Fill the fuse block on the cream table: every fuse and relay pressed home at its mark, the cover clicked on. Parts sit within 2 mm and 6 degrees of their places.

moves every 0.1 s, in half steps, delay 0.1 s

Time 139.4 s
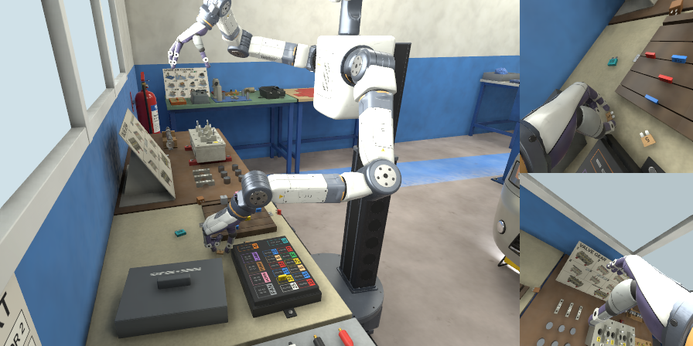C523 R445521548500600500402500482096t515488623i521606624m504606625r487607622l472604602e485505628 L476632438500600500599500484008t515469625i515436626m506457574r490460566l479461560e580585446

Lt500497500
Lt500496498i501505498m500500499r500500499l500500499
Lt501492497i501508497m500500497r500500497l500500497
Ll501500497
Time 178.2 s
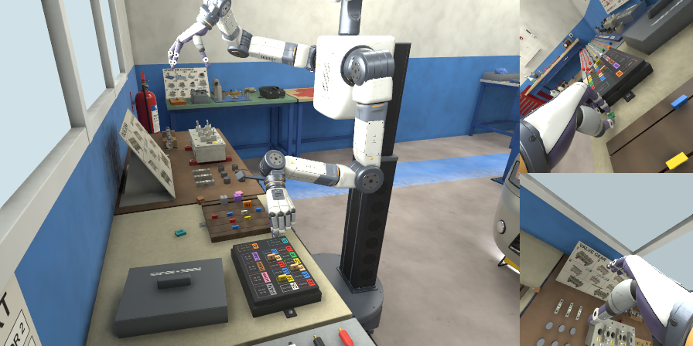C523 R445521548500600500402500482096t515488623i521606624m504606625r487607622l472604602e485505628 L515631450503598478486522597002t515466625i516441626m506456575r490460566l478461560e591605499

Lt500494500i501507500
Lt500494500
Lt500497500
Lt501497498i501505498m500500499r500500499l501500499
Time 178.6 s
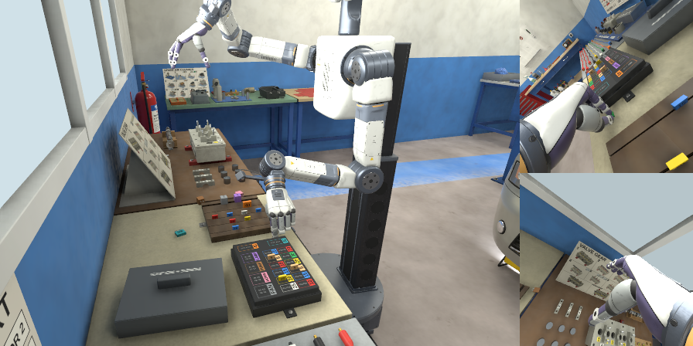C523 R445521548500600500402500482096t515488623i521606624m504606625r487607622l472604602e485505628 L515631450503598478486522597000t515460625i517448626m506456575r490460566l478461560e591605499

L500502500t501494497i501508497m500500497r500500497l501500497
hold
Lt500493499i500502500m500500497r500500497l500500497
L501500502502510500500i500503499m500500497r500500497
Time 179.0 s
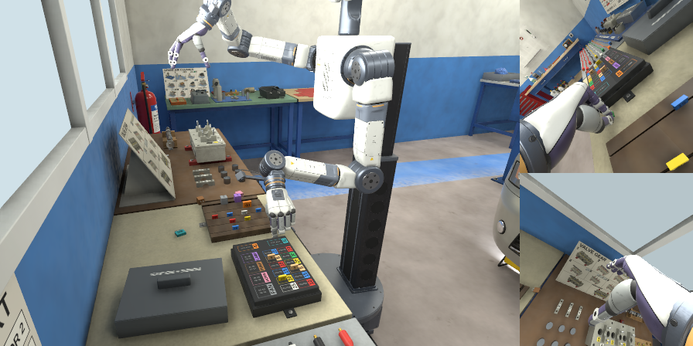C523 R445521548500600500402500482096t515488623i521606624m504606625r487607622l472604602e485505628 L515631450503597478486522596000t515461625i517451625m506456572r490460564l479461557e591605499

L507500506504526501500i500502500r500499498l500499499e545494459
L513500507508540502500t500496499i500499500m500500501r500499501l500500501e573484421
L517502506512554501500t501492498i501505499r500500502l500500502e585476413
L516504504515560497500t501490497i501509497m500500499r500499500l501500500e584470426
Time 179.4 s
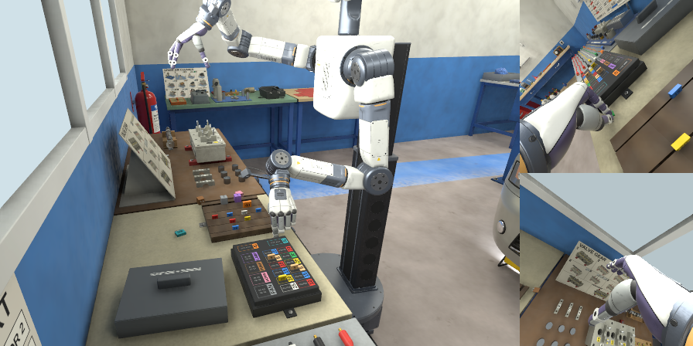C523 R445521548500600500402500482096t515488623i521606624m504606625r487607622l472604602e485505628 L517631451498598481506519598000t515459625i516447626m506456570r490459562l479460556e604602487

L515504506515562495500m500500497r500500497l501499498e578464430
L513506507514564495500i502510497m500500497e573456427
L513506507514564493500t501493498i501508498m500500497r500500497l500500498e566448421
L513508505514564493500t501494498l500500499e553442416
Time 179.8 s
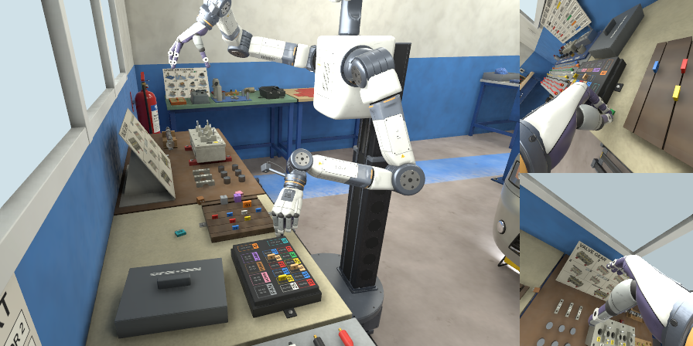C523 R445521548500600500402500482096t515488623i521606624m504606625r487607622l472604602e485505628 L519631453496600491549510587000t514458625i517448626m506456568r490459560l479460555e618594472

L513508505513564491500t501496499i501505499m500499500r500499500e544434410
L511508505510550492500t501497499i501503499m500500503r500500502l500500501
Lt501496498m500500504r500500503l500501503
Lt501495498i501504499
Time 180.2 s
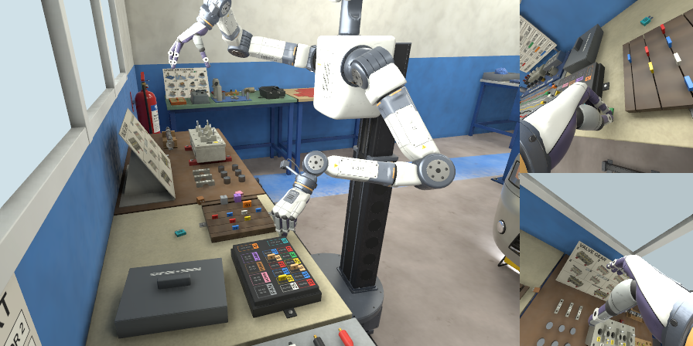C523 R445520548500600500402500482096t515488623i521606624m504606625r487607622l472604602e485505628 L521630454499600499578501562000t514459625i517448626m506456569r490459561l479460555e624584458

Li501505499m500500501r499500501l500500501
L502510500500500498500m500500499r499500499l500499499
Lm500500498
L498502500500500500500
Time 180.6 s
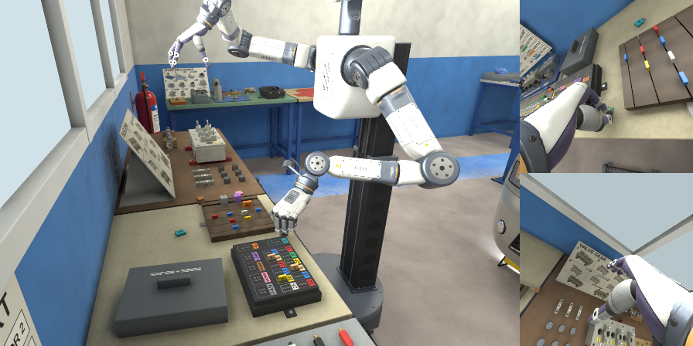C523 R445521548500600500402500482096t515488623i521606624m504606625r487607622l472604602e485505628 L521631454499600500579501561000t515459625i517449626m506456570r490459562l478460556e624584458

Ll501500499
Li500504498
L500502498t500495498r500500499
Lt500496498
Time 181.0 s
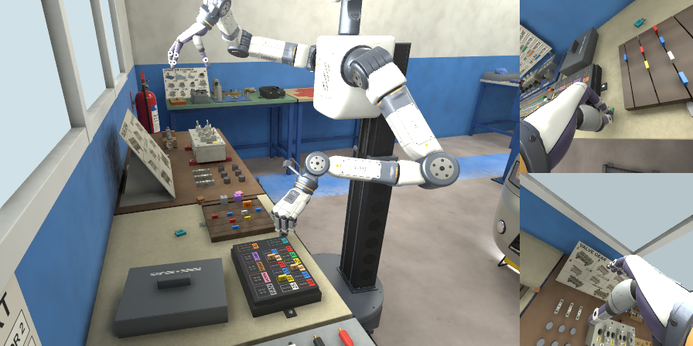C523 R445521548500600500402500482096t515488623i521606624m504606625r487607622l472604602e485505628 L521630454499600500579501561000t515459625i517448626m506456568r490459561l479460555e624584458

L500500500i501504499
Li501503499
hold
hold
hold
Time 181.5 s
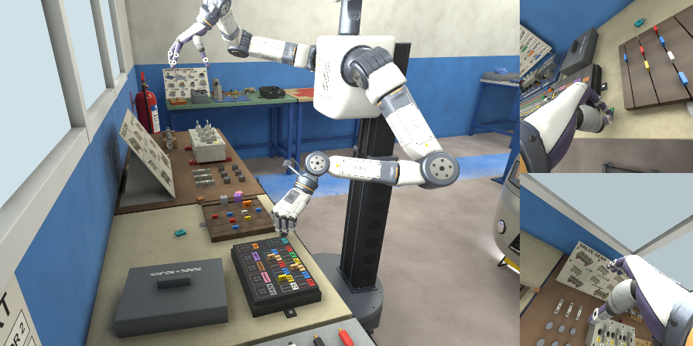C523 R445521548500600500402500482096t515488623i521606624m504606625r487607622l472604602e485505628 L521630454499600500579501562000t514459624i517448625m506456568r490459560l479460555e624584458

Lt501500499i500499500m500500501r500500501l500500501
Lt500507500i499493501m500500504r500501503l501501502
Lt500511500i499489500m500500505r500502503l501502503
Li498489500m500500504r500501503l501501503
Li498492500r500500502l500500502
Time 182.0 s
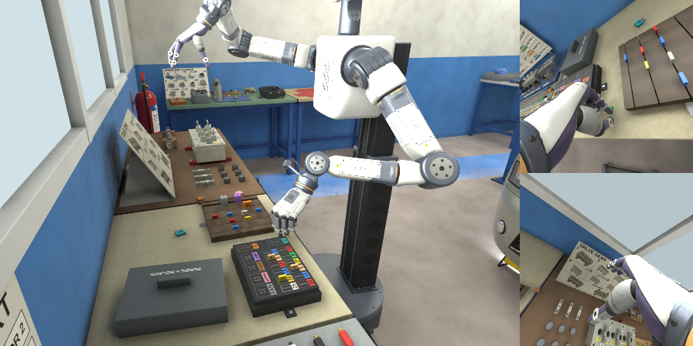C523 R445521548500600500402500482096t515488623i521606624m504606625r487607622l472604602e485505628 L521630454499600500579501562006t514468624i516439625m506456573r490461564l479462558e624584458

L500498500t501501500i499497500m500500501
L500488500500496500500i499499500r500499502l500500501
L500476500500488500500t500501500i499498500
L500478500500468500500i500499500
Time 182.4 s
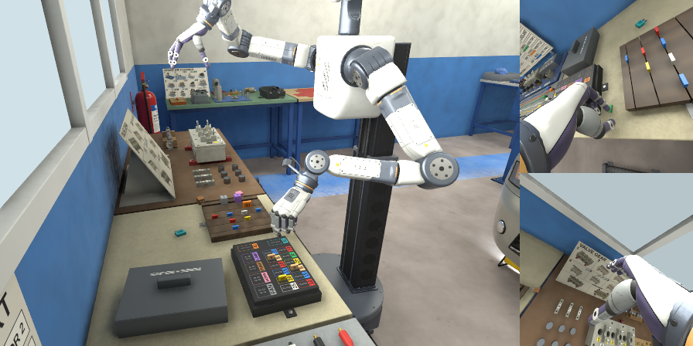C523 R445521548500600500402500482096t515488623i521606624m504606625r487607622l472604602e485505628 L521628454499600500577501564009t515470624i515436625m506456574r490460566l479461559e623584459

L500488500500450500500t500503500i500497500
L500494502500440500500
L500494502500440498500t500502501e446550561
L500494502500438498500
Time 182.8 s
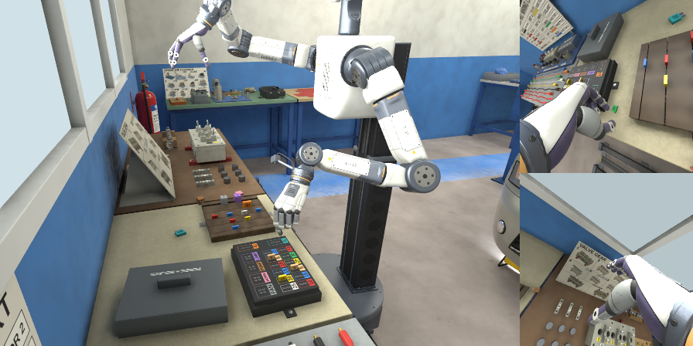C523 R445521548500600500402500482096t515488623i521606624m504606625r487607622l472604602e485505628 L521626454499600500547501588013t515472624i515433625m506456574r490460566l479461559e616595471

L500494500500438498500
L500496502500440500500
L501496502498440500500e437526549
L503498503499440498500
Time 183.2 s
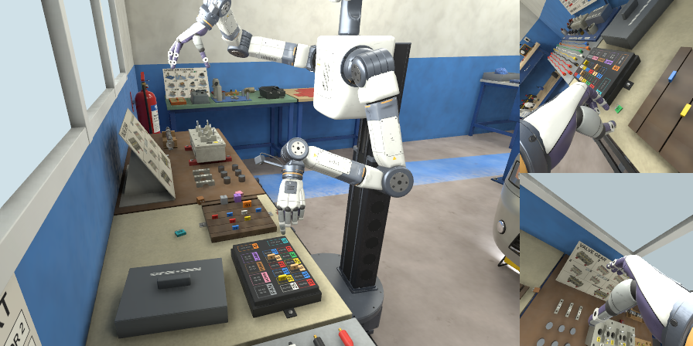C523 R445521548500600500402500482096t515488623i521606624m504606625r487607622l472604602e485505628 L522625455499600500505500600013t515473625i515433625m506456574r490460566l479461559e603602483

L503500503500440498500
L504500501500440498500e433516564
L504500501500440500500e423512597
L503500503500444500500e420504612
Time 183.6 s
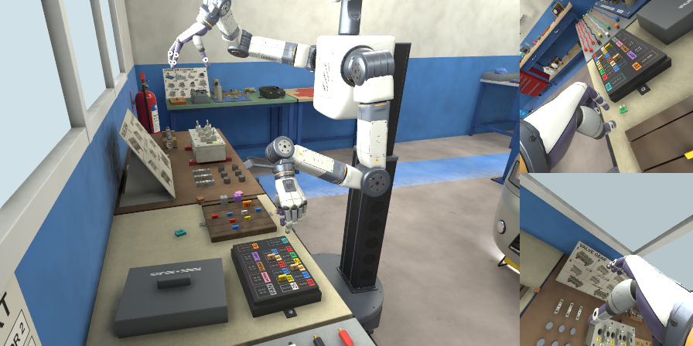C523 R445521548500600500402500482096t515488623i521606624m504606625r487607622l472604602e485505628 L523625455499600500462500592013t515473625i515433625m506456574r490460566l479461559e589605497

L503500505500450498500e423494597
L503500503499464498500e446492563
L502502500499482498500
hold
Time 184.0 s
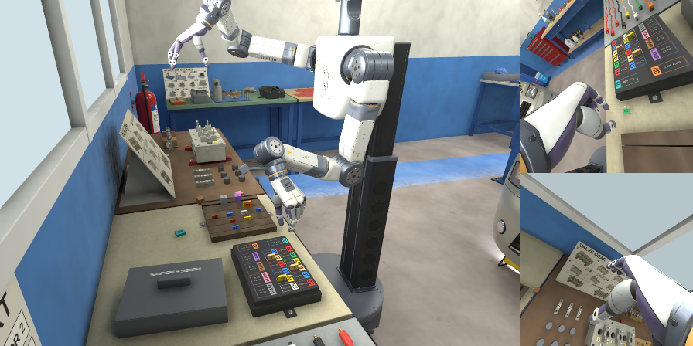C523 R445521548500600500402500482096t515488623i521606624m504606625r487607622l472604602e485505628 L523625456500600500439500579013t515473625i515433625m506456574r490460566l479461559e578604511

L500500500500498500500
L500500500
hold
hold
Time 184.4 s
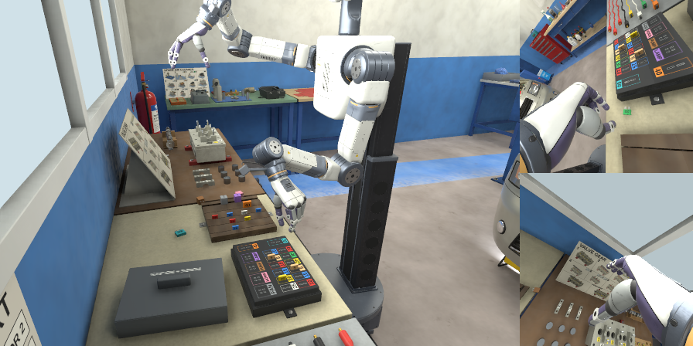C523 R445521548500600500402500482096t515488623i521606624m504606625r487607622l472604602e485505628 L523625456500600500438500579013t515473625i515433625m506456574r490460566l479461559e578604511

hold
hold
L500494500i500499500e496498509
L500492500
hold
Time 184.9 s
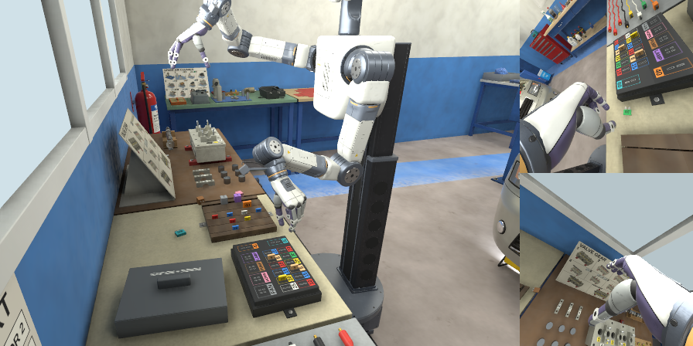C523 R445520548500600500402500482096t515488623i521606624m504606625r487607622l472604602e485505628 L523624456500600500438500579014t515473625i515432625m506456574r490460566l479461559e577604512

hold
hold
L497500495500526500500t501498500i500499500e537508466
L495498495500552500500t500499500i499500500e571510429
L496498493500564500500e579506427
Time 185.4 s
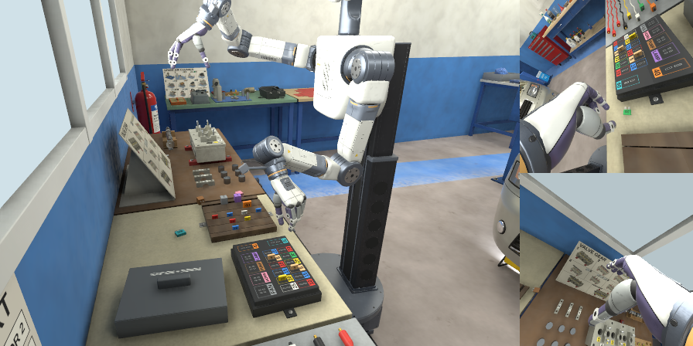C523 R445521548500600500402500482096t515488623i521606624m504606625r487607622l472604602e485505628 L523624455500600499448501586013t515472625i515432625m506456574r490460566l479461559e584605505

L496500493502566500500i500501500
L493502494502566500500
L493500494500566500500e570492447
L494500492500566502500e576482415
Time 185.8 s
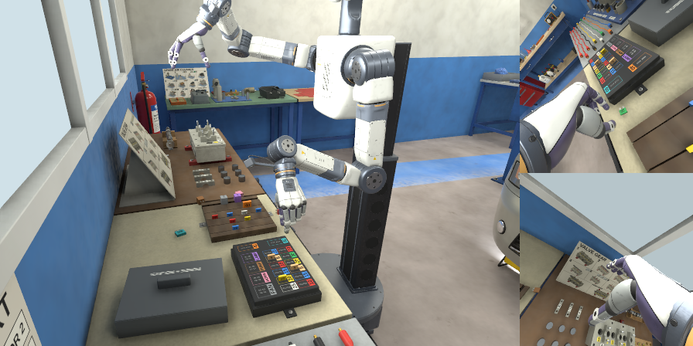C523 R445521548500600500402500482096t515488623i521606624m504606625r487607622l472604602e485505628 L521624454500600500493500600013t515472625i515433625m506456574r490460566l479461559e598604494

L496500493501564502500e570478424
L496500493502564500500
L494500492502564500500
L494500492500566502500
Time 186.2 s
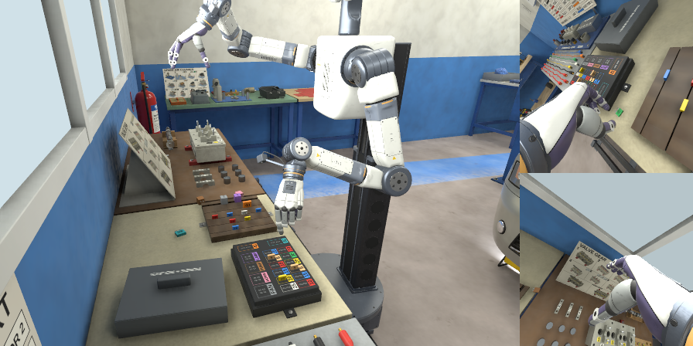C523 R445520548500600500402500482096t515488623i521606624m504606625r487607622l472604602e485505628 L520624452501600500539500592012t515472625i515433625m506456574r490460566l479461559e611599480

L494500490500564502500
L494502490502564500500
L494502490502566500500
L494502490501566502500
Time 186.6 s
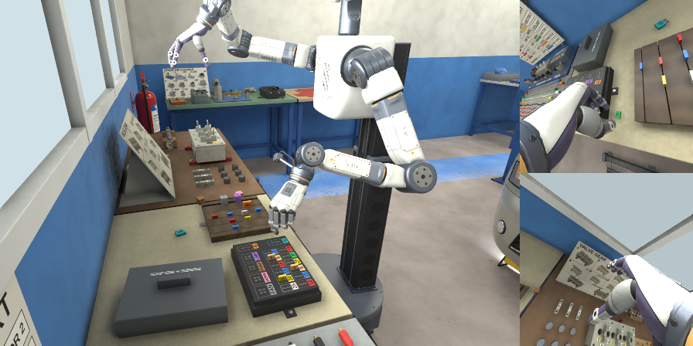C523 R445521548500600500402500482096t515488623i521606624m504606625r487607622l472604602e485505628 L519624451501600500576499565012t515472625i515433625m506456574r490460566l479461559e620590464

L494502490501564502500
L494502490500560502500e515426413
L494502490500554500500
L498502493502536500500
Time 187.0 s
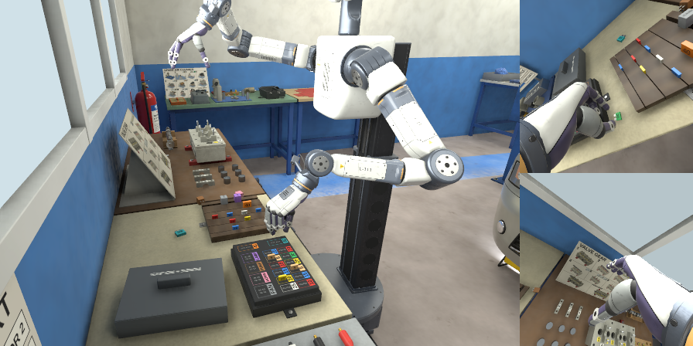C523 R445521548500600500402500482096t515488623i521606624m504606625r487607622l472604602e485505628 L518625449500600499597500525012t515472625i515433625m506456574r490460566l479461559e623575447

L499502496502518500500
L500500500500508500500
L498498500
hold
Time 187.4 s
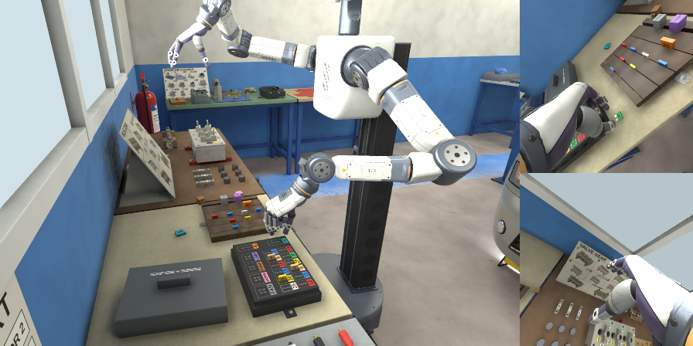C523 R445521548500600500402500482096t515488623i521606624m504606625r487607622l472604602e485505628 L517625449501600500599499511012t515472625i515433625m506456574r490460566l479461559e623572443

hold
hold
L500512510
L498524518501502502500
L498528518
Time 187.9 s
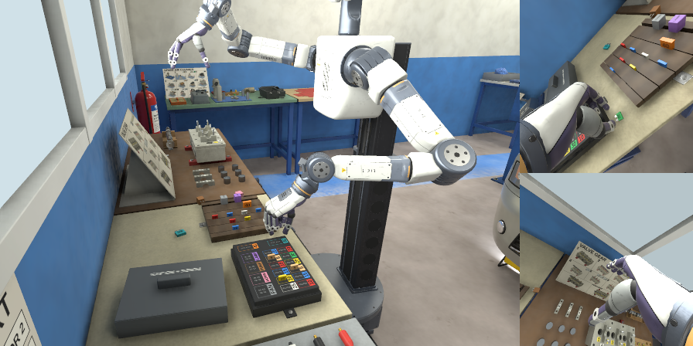C523 R445521548500600500402500482096t515488623i521606624m504606625r487607622l472604602e485505628 L517626450500600500599500511012t515472625i515433625m506456574r490460566l479461559e623573445

L498526510
L499522506
L500516502
L500510500
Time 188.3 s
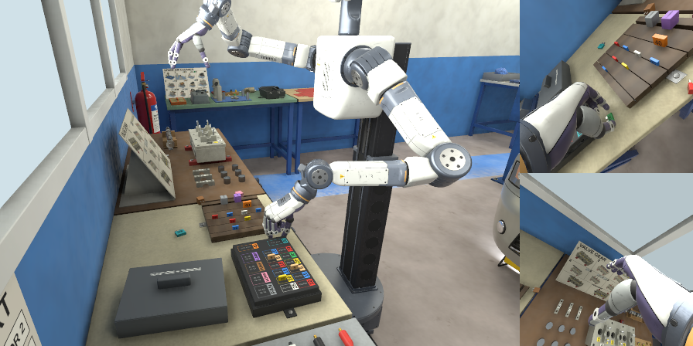C523 R445521548500600500402500482096t515488623i521606624m504606625r487607622l472604602e485505628 L516631452500600501599500510012t515472625i515433625m506456574r490460566l479461559e623575447

hold
hold
Lt500495500i500504500
hold
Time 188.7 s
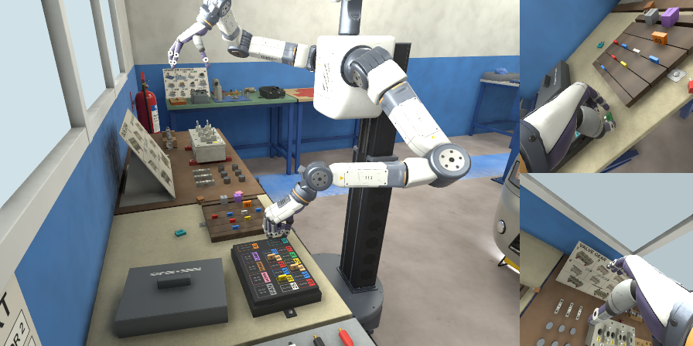C523 R445521548500600500402500482096t515488623i521606624m504606625r487607622l472604602e485505628 L516632452500600500599500510012t515472625i515433626m506456574r490460566l479461559e623575447

Lt500494500i500504500
Lt500494499i500505500
Lt500493499i500505500
Lt500496500i500502500
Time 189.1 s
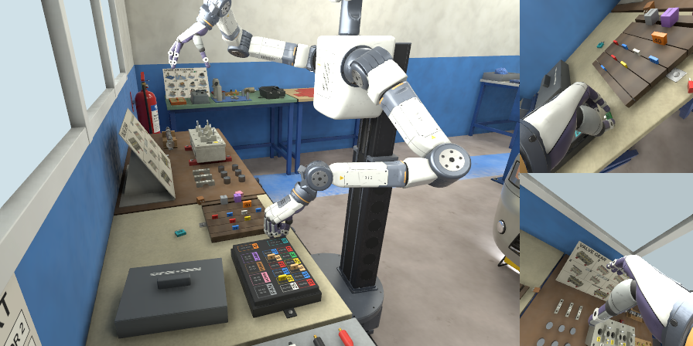C523 R445521548500600500402500482096t515488623i521606624m504606625r487607622l472604602e485505628 L516632452499600501599500510005t514467625i515438626m506456574r490460566l479461559e623575447

Lt501495498i501505498r500500499
Lt501492497i501507497m500500497r500500497l500499498
Ll501500497
Li501508498m500500497r500500497l501500497
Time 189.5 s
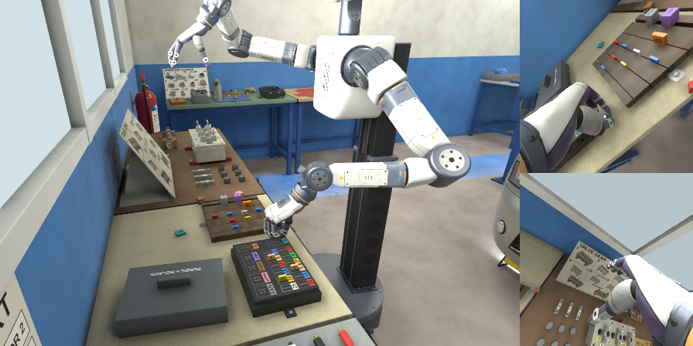C523 R445521548500600500402500482096t515488623i521606624m504606625r487607622l472604602e485505628 L516632452499600500599501510003t515466624i515439625m506456572r490460564l479461558e623576447

L502500500m500500497r500500497l501500498
L502498500
Lm500500497r500499498l500499498
L500500498t501495499i501504499m500500497r500499498
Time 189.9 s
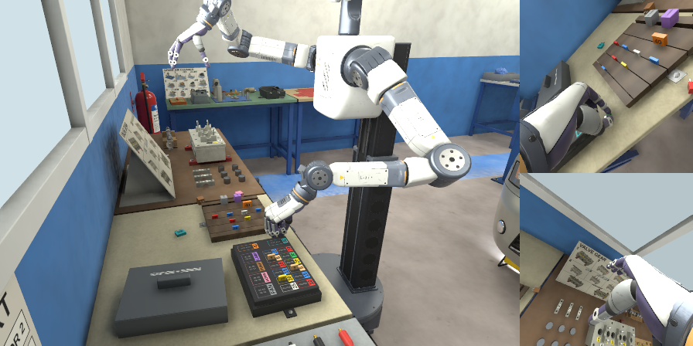C523 R445521548500600500402500482096t515488623i521606624m504606625r487607622l472604602e485505628 L516631452499600500599501510000t515462623i516443624m506456569r490460561l479460555e623575447

L500498498i501505498m500500497r500499497l500499498
Lt501494498i501506498m500500497l500499498
L500498500m500500497r500499497l500499498
Ll500499498
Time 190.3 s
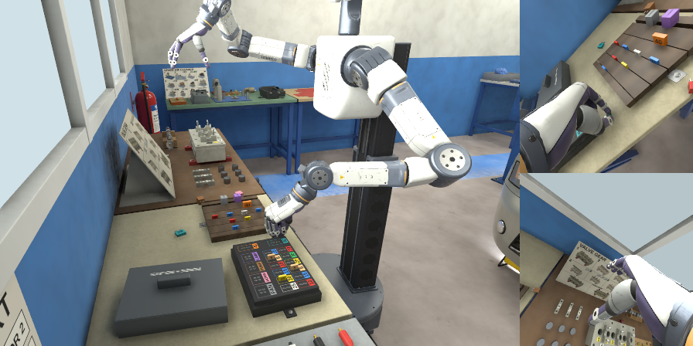C523 R445521548500600500402500482096t515488623i521606624m504606625r487607622l472604602e485505628 L517631452500600501599500510000t515462623i517444624m507456565r490458558l478459553e623575446

Lm500499498
Lr499499499
L500492500
L500476500500496500500
L493460496500484500500
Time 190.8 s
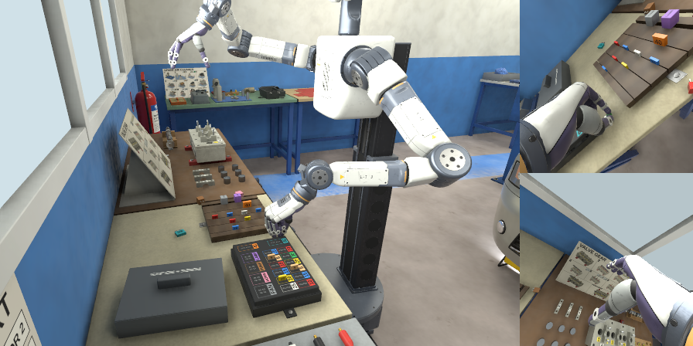C523 R445521548500600500402500482096t515488623i521606624m504606625r487607622l472604602e485505628 L517630452500600501599500511000t515462623i517444624m507455563r490457557l478458551e623575446

L480450489500468500500
L459454476500452500500
L438466460499442498500
L423480453499438498500
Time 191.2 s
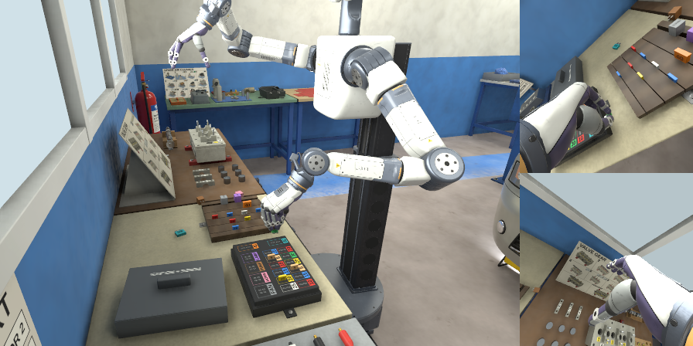C523 R445520548500600500402500482096t515488623i521606624m504606625r487607622l472604602e485505628 L511620448499600501593501536000t515462623i516444624m507455563r489457556l478458551e614584451

L418490449498436500500
L421494452498440500500
L430494458498446500500
L441496463498454500500
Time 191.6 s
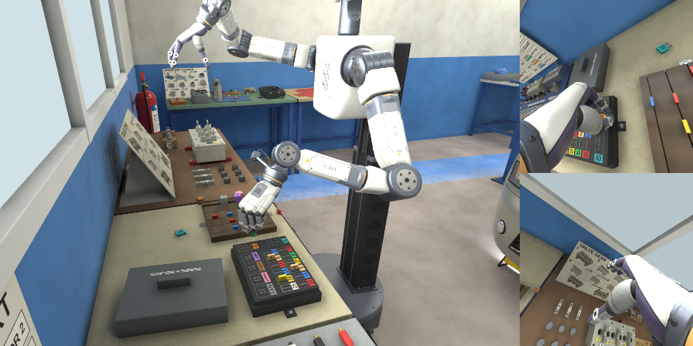C523 R445521548500600500402500482096t515488623i521606624m504606625r487607622l472604602e485505628 L495618438500600500569500572000t515462623i516444624m507455563r489457556l478458551e590593457

L450500469500460500500
L466508479500472500500
L482516489498486500500
L495518497t500495499i500505499
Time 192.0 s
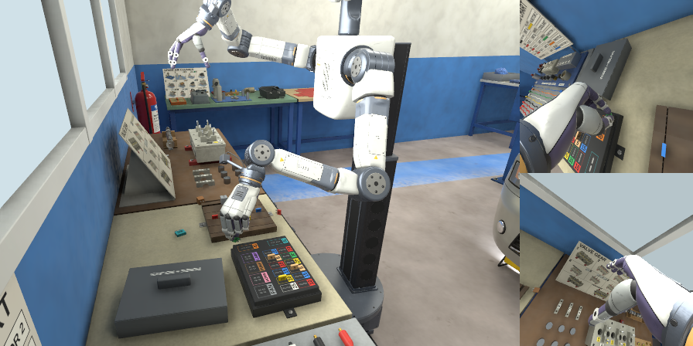C523 R445521548500600500402500482096t515488623i521606624m504606625r487607622l472604602e485505628 L486619433500600500549500587000t515462623i516444624m507455563r489457556l478458551e578595460

Lt500501500i499500500m500500502r500500502l501501503
L500502500500500500500t500507501i499494501m500501506r501502506l501503505
L500500500t500509501i499492501m500501506r501502508l500502504
hold
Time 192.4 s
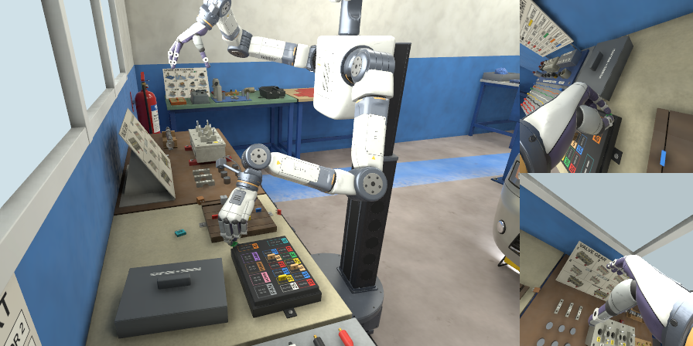C523 R445521548500600500402500482096t515488623i521606624m504606625r487607622l472604602e485505628 L486621433500600500549500587002t515465624i516441625m507456567r490459561l479461555e578595461

Lm500500502r500501504l500500502
Lm500500502
hold
L498500500494500490500t500504500i500496500m499500502l501500502
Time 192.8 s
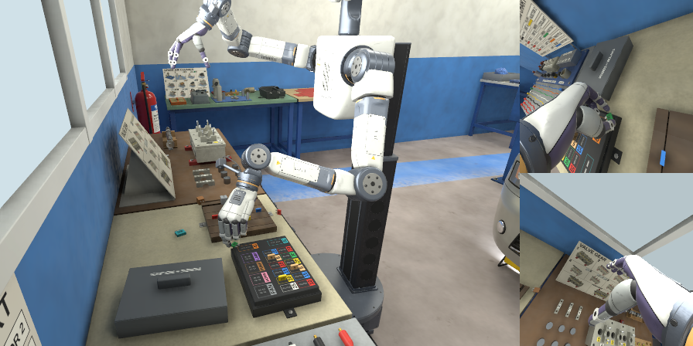C523 R445521548500600500402500482096t515488623i521606624m504606625r487607622l472604602e485505628 L486621433500600500549500587010t515470624i515436626m507456571r490460566l478461557e578595461

L495504503484502472500m499500502
L492506506477502458500m500500502
L490506506474502453500m500500502l500500501
L490506506472502452500
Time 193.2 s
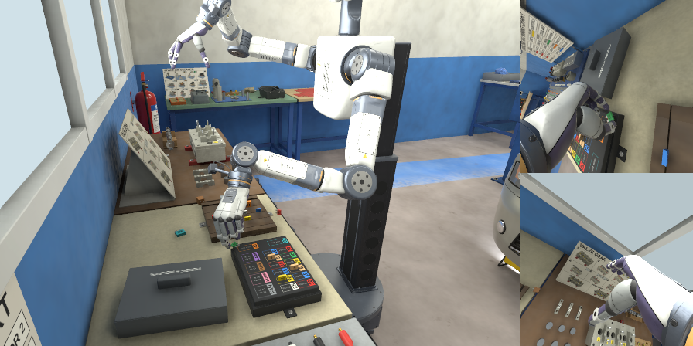C523 R445521548500600500402500482096t515488623i521606624m504606625r487607622l472604602e485505628 L485621433525596486550500587015t515474624i515432626m506456573r490460566l479461559e567592460

L493508504474502453500
L495508505474502455500
L495508505475504457500
L495506505481502467500
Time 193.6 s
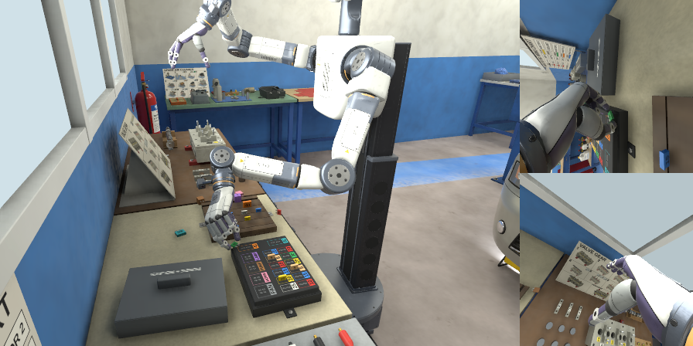C523 R445521548500600500402500482096t515488623i521606624m504606625r487607622l472604602e485505628 L485622433553578468551500586015t515474624i515432626m506456574r490460566l479461560e554589462

L497504503489502479500
L500502502494502490500
hold
hold
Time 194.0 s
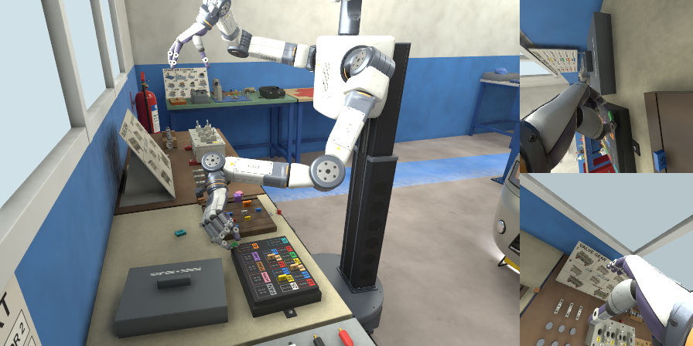C523 R445521548500600500402500482096t515488623i521606624m504606625r487607622l472604602e485505628 L485623434561571463552500586015t515474624i515432626m506456574r490460566l479461560e551587463

hold
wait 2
L498504500491500486500
L496510501484502472500
L495512503479504466500
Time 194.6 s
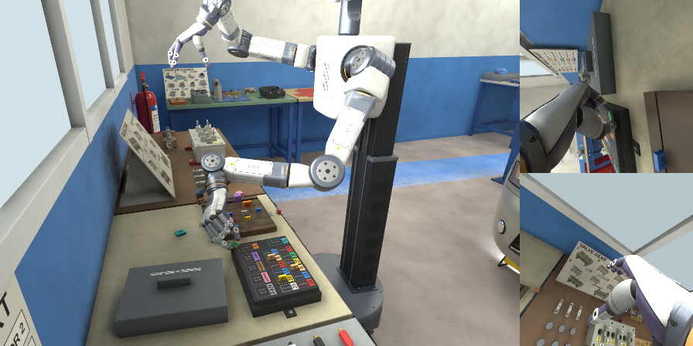C523 R445520548500600500402500482096t515488623i521606624m504606625r487607622l472604602e485505628 L485623433565565461552500586015t515474624i515432626m506456574r490460566l479461560e547586465

L495512503479504468500
L498506501487504478500
Lt500495500i500506500
L502500499498500500500
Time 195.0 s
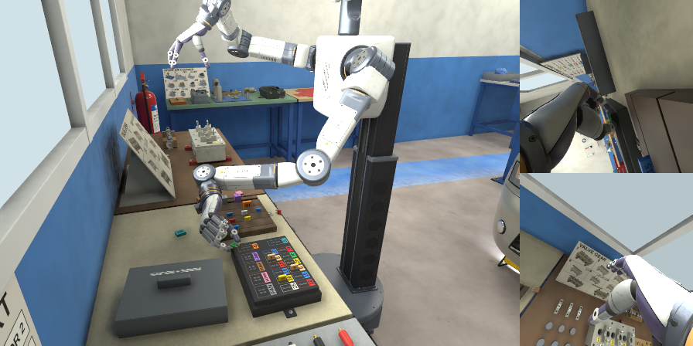C523 R445521548500600500402500482096t515488623i521606624m504606625r487607622l472604602e485505628 L484624434574547453554499584015t515474624i515432626m506456574r490460566l479461560e543585468

Li500506499
L500500500500500500500t500496500i500507499
Lt500501500i500501500
L500500500t501493498i501508498m500501499r500499499l500500499
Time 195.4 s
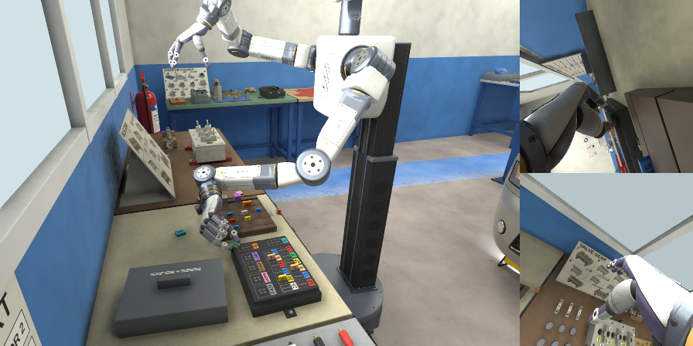C523 R445521548500600500402500482096t515488623i521606624m504606625r487607622l472604602e485505628 L485624433574547452554500584008t515470625i515439626m506456574r490460566l479461560e543585468

Lt502484495i503515495m500500497r500500497l500500497
Lt502479493i503520492l501500497
Li503519492m500500497r500500497
Lt502479493i504520492m500500497r500500497l501499497
